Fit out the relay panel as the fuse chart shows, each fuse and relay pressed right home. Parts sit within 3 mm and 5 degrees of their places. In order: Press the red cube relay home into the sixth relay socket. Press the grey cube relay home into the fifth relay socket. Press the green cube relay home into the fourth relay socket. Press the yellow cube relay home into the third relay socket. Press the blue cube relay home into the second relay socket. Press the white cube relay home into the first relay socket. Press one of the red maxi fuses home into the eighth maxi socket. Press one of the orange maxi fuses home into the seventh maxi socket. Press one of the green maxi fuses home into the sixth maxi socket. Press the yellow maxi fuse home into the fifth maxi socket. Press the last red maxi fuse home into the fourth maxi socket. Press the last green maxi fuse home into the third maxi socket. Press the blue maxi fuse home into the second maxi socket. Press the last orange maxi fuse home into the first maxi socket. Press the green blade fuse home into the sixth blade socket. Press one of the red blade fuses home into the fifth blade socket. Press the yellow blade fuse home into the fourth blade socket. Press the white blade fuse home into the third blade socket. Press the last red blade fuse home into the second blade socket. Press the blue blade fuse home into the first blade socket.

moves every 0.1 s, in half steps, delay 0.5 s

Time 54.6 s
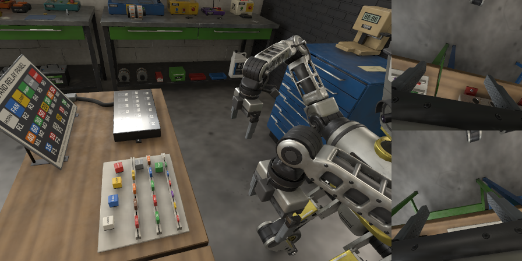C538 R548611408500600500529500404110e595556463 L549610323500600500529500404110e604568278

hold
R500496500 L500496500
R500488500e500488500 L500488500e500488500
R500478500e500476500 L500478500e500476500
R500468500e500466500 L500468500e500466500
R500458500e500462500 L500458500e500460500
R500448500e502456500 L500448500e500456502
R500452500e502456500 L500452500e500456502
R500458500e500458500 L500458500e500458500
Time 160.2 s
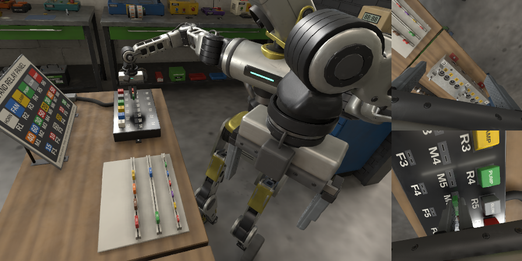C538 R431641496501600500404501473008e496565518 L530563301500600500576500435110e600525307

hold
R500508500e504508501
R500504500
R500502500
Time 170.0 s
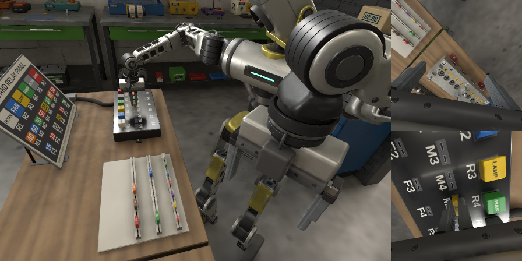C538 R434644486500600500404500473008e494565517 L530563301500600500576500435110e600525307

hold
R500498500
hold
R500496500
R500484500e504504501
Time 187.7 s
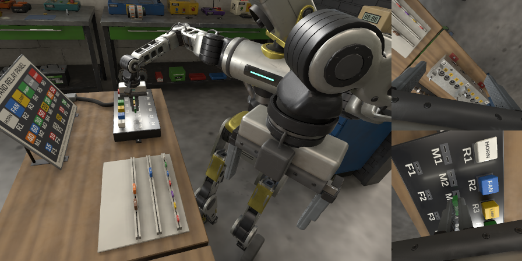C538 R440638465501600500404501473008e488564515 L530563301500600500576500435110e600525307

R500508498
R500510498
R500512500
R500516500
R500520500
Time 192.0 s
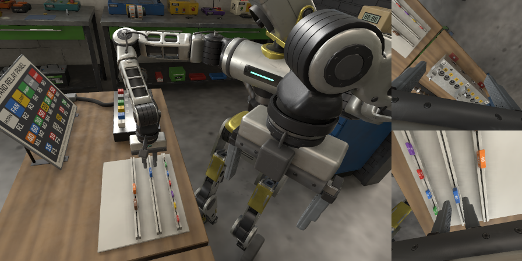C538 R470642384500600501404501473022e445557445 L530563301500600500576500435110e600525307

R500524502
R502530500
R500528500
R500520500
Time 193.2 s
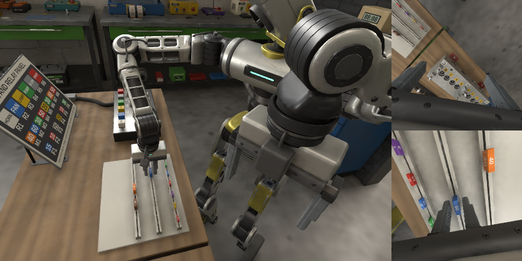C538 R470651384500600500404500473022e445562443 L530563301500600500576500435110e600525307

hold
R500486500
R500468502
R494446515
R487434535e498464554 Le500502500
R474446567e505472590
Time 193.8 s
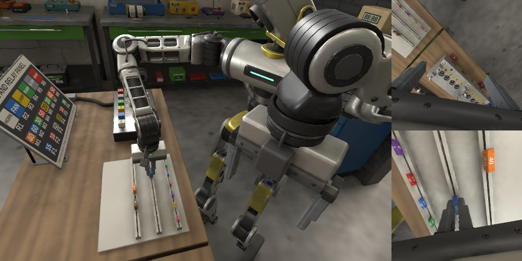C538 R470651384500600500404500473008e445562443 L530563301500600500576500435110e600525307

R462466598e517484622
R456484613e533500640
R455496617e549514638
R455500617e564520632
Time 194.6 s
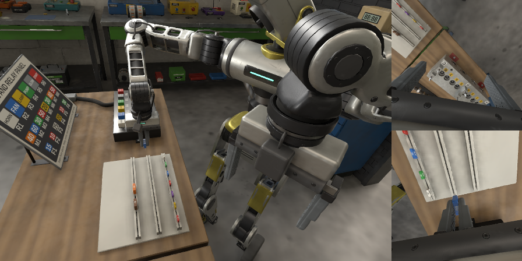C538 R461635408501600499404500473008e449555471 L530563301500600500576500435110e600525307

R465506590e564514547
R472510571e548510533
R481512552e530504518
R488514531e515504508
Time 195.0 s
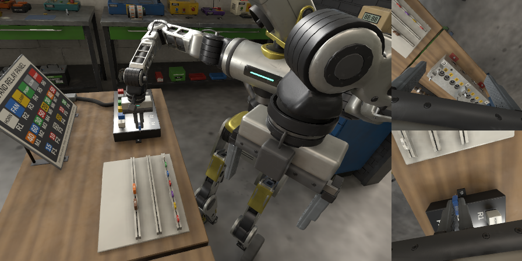C538 R451635434501600500404501473008e465560499 L530563301500600500576500435110e600525307

R494514513
R497510504
hold
hold
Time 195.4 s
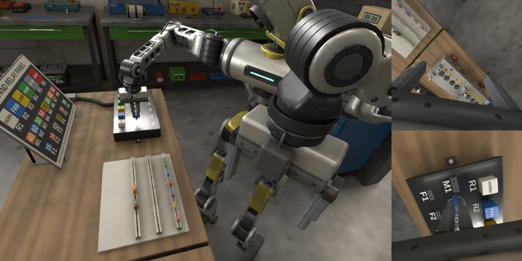C538 R444637451501600500404500473008e480563510 L530563301500600500576500435110e600525307

hold
R500502500
R500506498
R500510500
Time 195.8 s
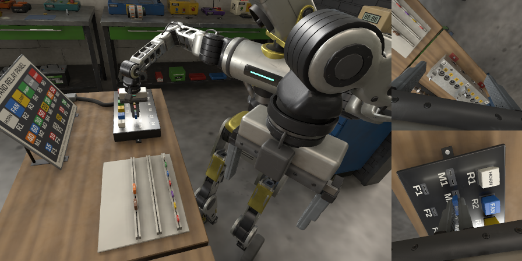C538 R443639455500600500404500473008e482563511 L530563301500600500576500435110e600525307

R500514500
R500516500
R500520500
R500522500
R500522500
R500522500
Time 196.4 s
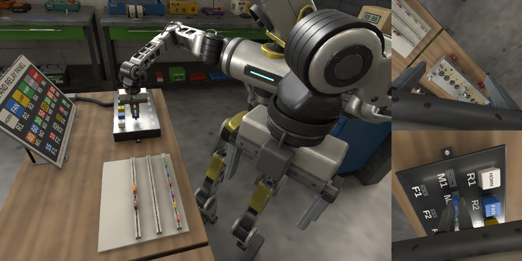C538 R443641455500600500404500473008e481563511 L530563301500600500576500435110e600525307

hold
R500508500
R500502500
hold
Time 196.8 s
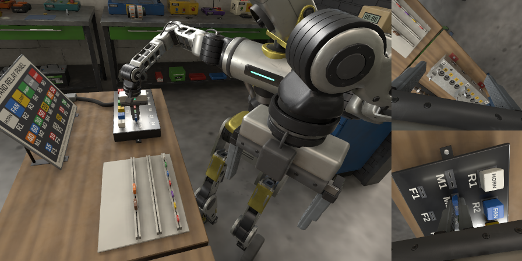C538 R443643455500600500404500473008e480563510 L530563301500600500576500435110e600525307

hold
R500500500500500500514
hold
hold
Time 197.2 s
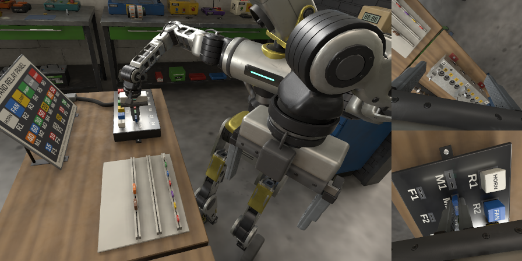C538 R443644455500600500404500473008e480563510 L530563301500600500576500435110e600525307

R500498500
hold
R500496500
R500486500
R501474496
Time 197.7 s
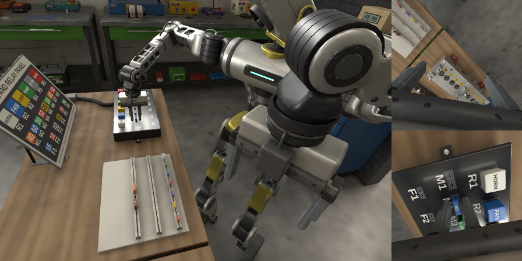C538 R443644455500600500404500473022e480563510 L530563301500600500576500435110e600525307

R506468469
R513468435e465504477
R517480407
R520492390
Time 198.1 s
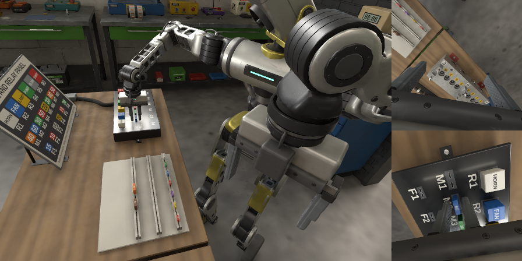C538 R443644455500600500404500473022e480562510 L530563301500600500576500435110e600525307

R523496380
R523498380
R523500380
R523500380e437476378
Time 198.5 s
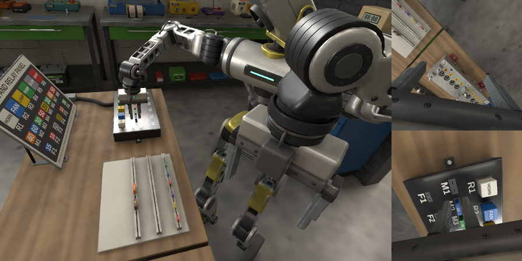C538 R444638450500600500404500473022e477563509 L530563301500600500576500435110e600525307

R523500380e450478372
R523500380e464482372
R523500380
R523502384
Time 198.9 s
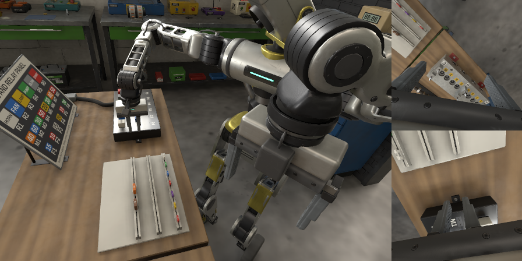C538 R449636422500600501404501473022e458558489 L530563301500600500576500435110e600525307

R521510398
R517516411
R512524433
R508530457
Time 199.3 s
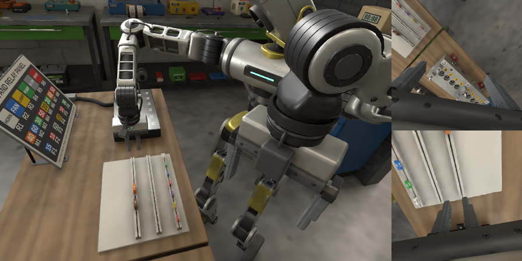C538 R454636395500600501404501473022e446554461 L530563301500600500576500435110e600525307

R503526476
R501518490
R500508498
hold
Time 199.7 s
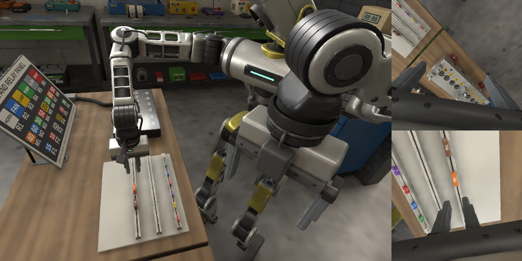C538 R459638372501600501404501473022e446555437 L530563301500600500576500435110e600525307

hold
hold
R500514500
R500526500
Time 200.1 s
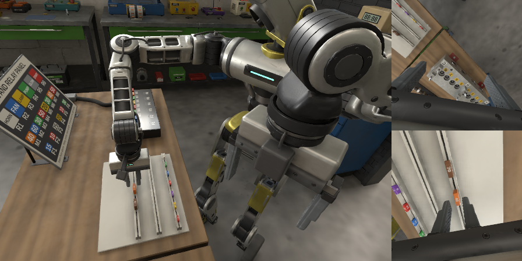C538 R460643366501600501404501473022e447558430 L530563301500600500576500435110e600525307

R500530500
R500526500
R500520500
R500510500
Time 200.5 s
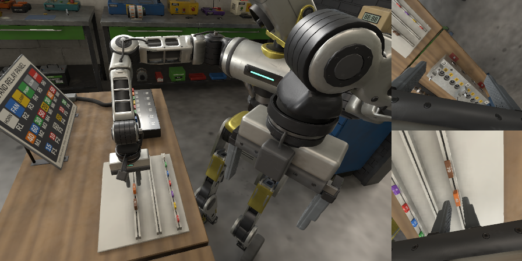C538 R460644366500600500404501473022e447558430 L530563301500600500576500435110e600525307

R500504502
hold
R500500500500500500478
hold
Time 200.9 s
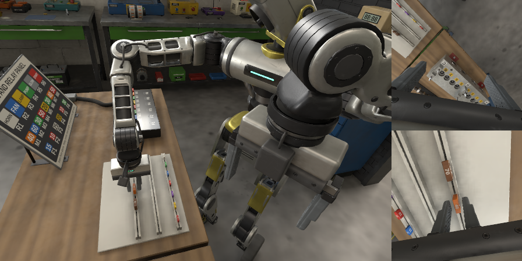C538 R460649366500600501404501473022e447562428 L530563301500600500576500435110e600525307

hold
hold
hold
hold
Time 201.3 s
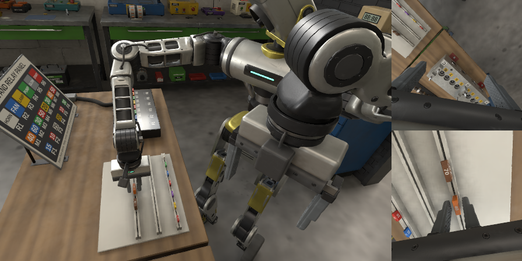C538 R460651366500600500404500473019e447562428 L530563301500600500576500435110e600525307

R500486500
R499468504e497478508
R497444520e490462527
R492432541
R485446579
R479464608
R478486624
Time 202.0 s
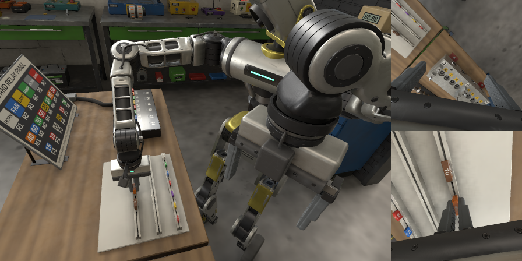C538 R460650366500600500404500473008e447562428 L530563301500600500576500435110e600525307

R478496626
R478500628
R476502628
R476502628
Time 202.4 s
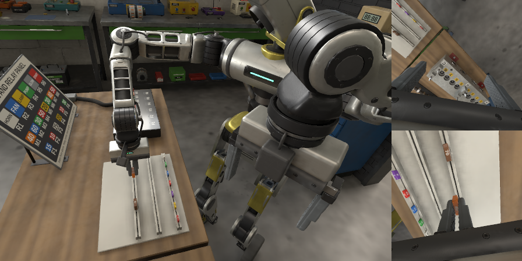C538 R459638372500600500404500473008e445554441 L530563301500600500576500435110e600525307

R478502624
R480504612
R482506598
R485508581e563520557
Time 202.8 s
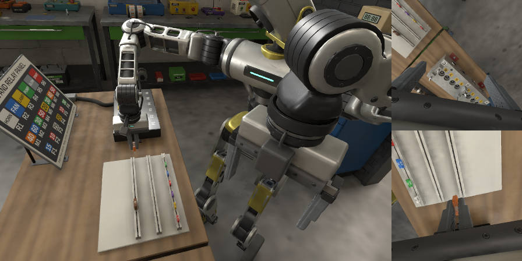C538 R453635403500600500404500473008e449555471 L530563301500600500576500435110e600525307

R489512561e547516539
R493516535
R498516516
R499510504
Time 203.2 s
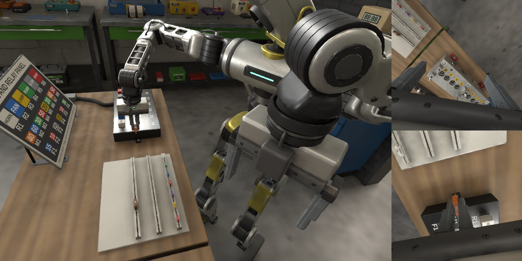C538 R448635430500600500404500473008e464560497 L530563301500600500576500435110e600525307

hold
hold
hold
R500502500
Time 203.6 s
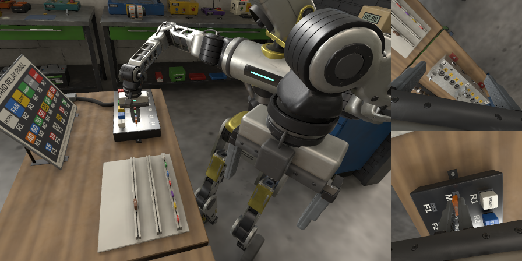C538 R446638444500600500404500473008e474563507 L530563301500600500576500435110e600525307

R500506500
R498510500
R498514500
R500516500
R500520500
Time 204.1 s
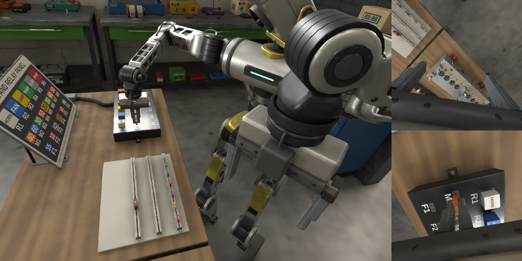C538 R446639444500600500404500473008e475563507 L530563301500600500576500435110e600525307

R500524500
R500522500e491492495
R500520500e493494495
Re494494497
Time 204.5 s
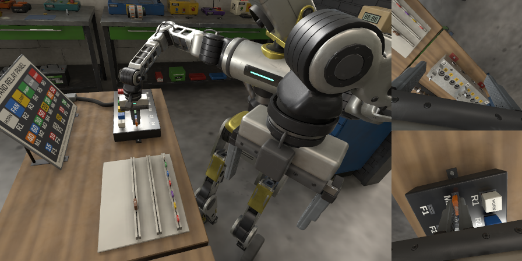C538 R445642444500600500404501473008e474562506 L530563301500600500576500435110e600525307

R500508500
R500502500
hold
hold
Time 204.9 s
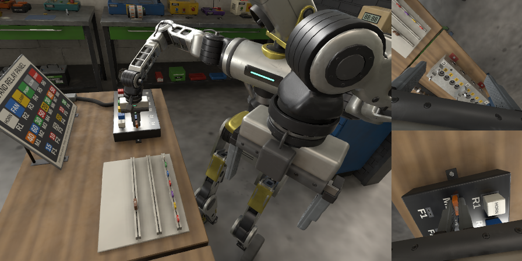C538 R445644444500600500404500473008e472561505 L530563301500600500576500435110e600525307

R500500500500500500514
hold
hold
R500498500
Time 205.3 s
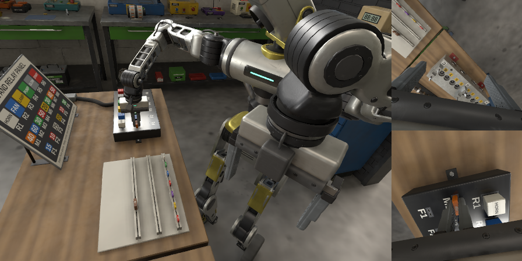C538 R445644444500600500404501473008e472561505 L530563301500600500576500435110e600525307

hold
R500496500
R500484500
R503470496
R513456482
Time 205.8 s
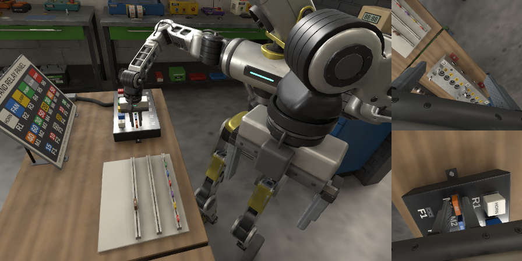C538 R445644444500600500404501473022e472561505 L530563301500600500576500435110e600525307

R530448460500500500497
R550464430
R570484407
R577496398
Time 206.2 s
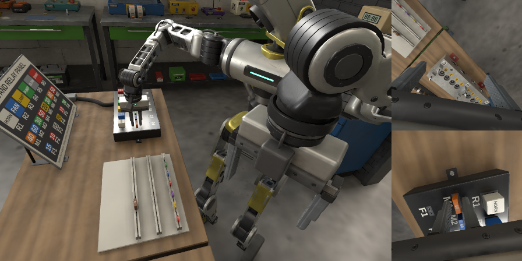C538 R446642444500600500404501473022e473561505 L530563301500600500576500435110e600525307

R577500398
R577504398498500500500e425482376 Le500498500
R575510402e435484363
R565522412e453496364
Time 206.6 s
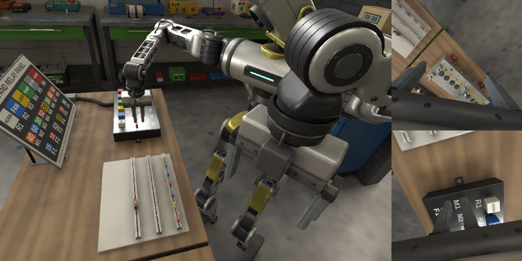C538 R450633438500600500404500473019e470560503 L530563301500600500576500435110e600525307

R555538427e470508381
R537546453
R520548475
R508538487
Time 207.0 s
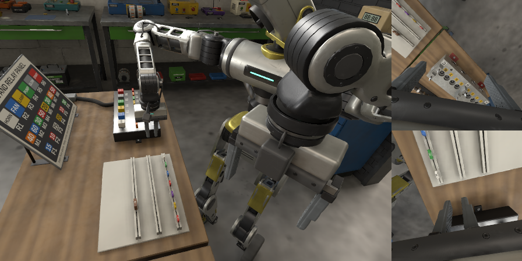C538 R469633413500600500404500473019e452557479 L530563301500600500576500435110e600525307

R503524494
R500512500
hold
hold
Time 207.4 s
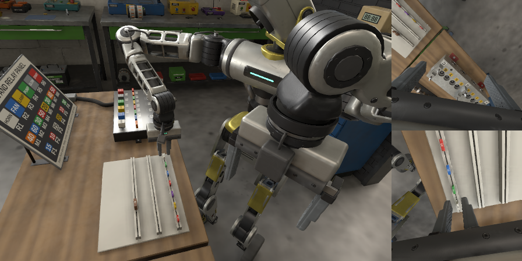C538 R481639398500600501404500473019e445558453 L530563301500600500576500435110e600525307

hold
R500508498
R500518498
R500520500
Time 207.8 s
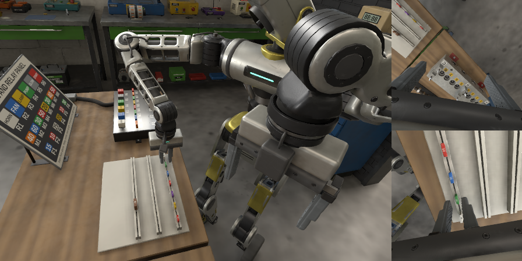C538 R483646395500600500404500473019e445561449 L530563301500600500576500435110e600525307

R500518500
R500514500
hold
R500502500
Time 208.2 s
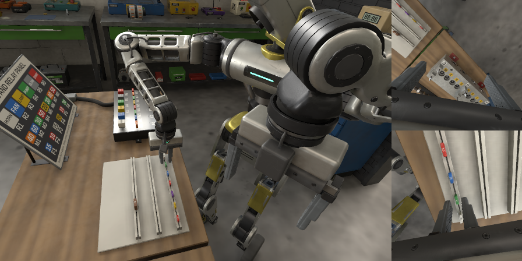C538 R483646395500600500404500473019e445562449 L530563301500600500576500435110e600525307

R500502500500500500481
hold
hold
hold
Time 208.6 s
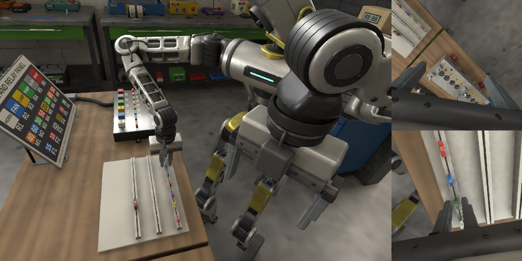C538 R483651395500600500404500473019e445564448 L530563301500600500576500435110e600525307

hold
hold
R500486500
R497470504
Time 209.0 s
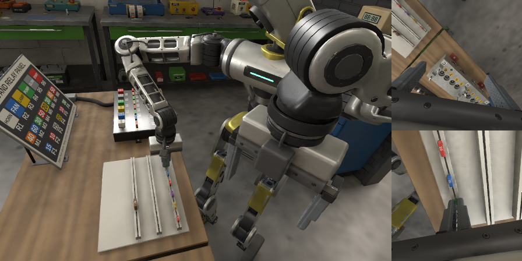C538 R483651395500600500404500473004e445564448 L530563301500600500576500435110e600525307

R485452518
R472440538
R456450567
R443470591
R437486604
R438496606
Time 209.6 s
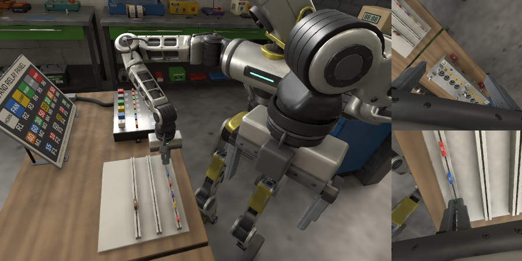C538 R482646396500600500404500473004e445563449 L530563301500600500576500435110e600525307

R442500609
R444502611
R447502614e602514591
R451500614
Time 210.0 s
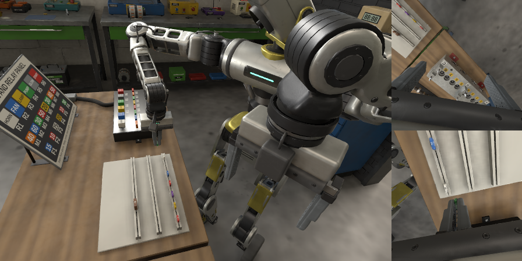C538 R471637412500600499404500473004e449558473 L530563301500600500576500435110e600525307

R457500615
R459502617e587500545
R463500618e578500533
R467500619e565496523
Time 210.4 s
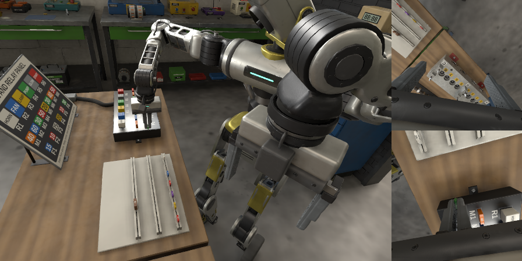C538 R458637437500600500404500473004e469560502 L530563301500600500576500435110e600525307

R471500619e554498516
R473500619e547496513
R479500620e535498507
R483500617e531498506
